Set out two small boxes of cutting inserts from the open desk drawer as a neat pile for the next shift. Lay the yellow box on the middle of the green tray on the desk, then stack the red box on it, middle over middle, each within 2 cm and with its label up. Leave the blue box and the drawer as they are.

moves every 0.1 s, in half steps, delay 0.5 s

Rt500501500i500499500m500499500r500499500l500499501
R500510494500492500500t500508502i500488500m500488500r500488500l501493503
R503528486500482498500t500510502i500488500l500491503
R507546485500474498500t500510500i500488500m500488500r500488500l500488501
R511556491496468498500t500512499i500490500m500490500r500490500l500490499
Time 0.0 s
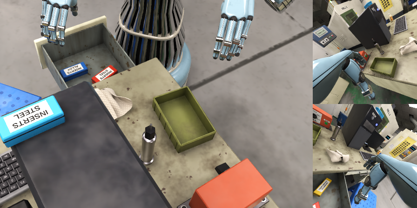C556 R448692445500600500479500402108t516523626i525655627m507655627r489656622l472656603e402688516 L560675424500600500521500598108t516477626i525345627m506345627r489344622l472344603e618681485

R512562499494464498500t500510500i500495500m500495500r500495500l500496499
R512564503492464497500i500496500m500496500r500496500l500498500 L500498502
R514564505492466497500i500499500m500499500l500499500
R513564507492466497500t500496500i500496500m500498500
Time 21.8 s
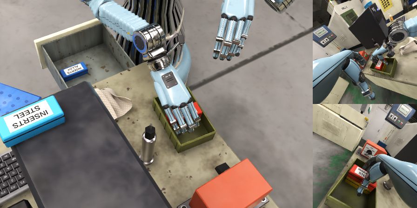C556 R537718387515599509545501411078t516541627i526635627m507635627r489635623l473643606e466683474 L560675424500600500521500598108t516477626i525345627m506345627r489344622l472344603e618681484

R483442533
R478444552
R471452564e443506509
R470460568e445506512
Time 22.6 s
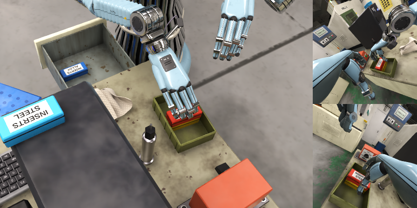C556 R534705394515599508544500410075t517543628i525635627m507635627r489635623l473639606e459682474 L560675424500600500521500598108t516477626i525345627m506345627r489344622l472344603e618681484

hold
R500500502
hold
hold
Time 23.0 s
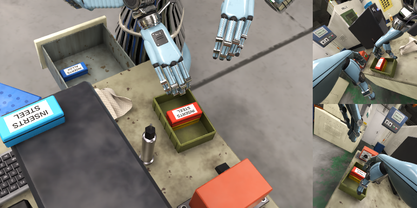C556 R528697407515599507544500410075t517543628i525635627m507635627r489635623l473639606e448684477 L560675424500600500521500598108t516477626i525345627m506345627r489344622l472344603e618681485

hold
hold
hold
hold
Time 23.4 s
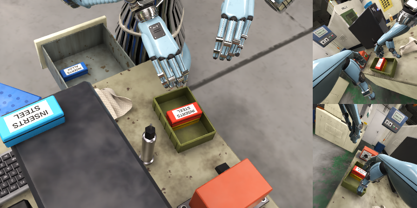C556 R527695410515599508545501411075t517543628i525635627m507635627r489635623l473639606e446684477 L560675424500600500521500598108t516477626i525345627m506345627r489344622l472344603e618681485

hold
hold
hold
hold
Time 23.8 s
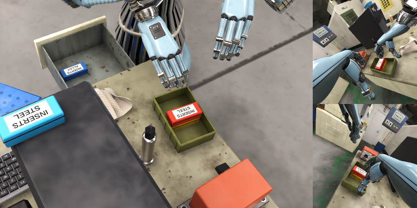C556 R527695410515599509545501411075t517543628i525635627m507635627r489635623l473639606e446684477 L560675424500600500521500598108t516477626i525345627m506345627r489344622l472344603e618681485

hold
hold
hold
hold
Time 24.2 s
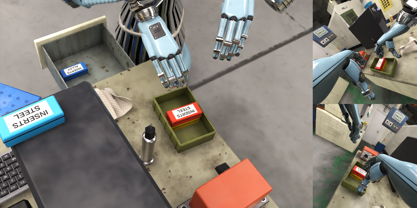C556 R527695410515599509545501411075t517543628i525635627m507635627r489635623l473639606e446684477 L560675424500600500521500598108t516477626i525345627m506345627r489344622l472344603e618681485

done
